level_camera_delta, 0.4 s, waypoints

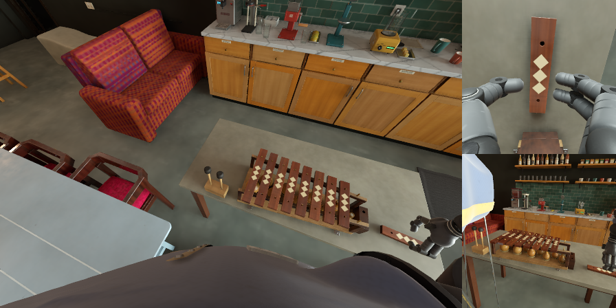R 832 879 146, 0 100 1, -45 1 -89, 50, tips 0 -37 160, 15 36 162, -15 35 161. Base. Camera 930, -1 82 58, 100 1 0

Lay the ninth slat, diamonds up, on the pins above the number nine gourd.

R500547498500500500501t500500500i500500500m500500500
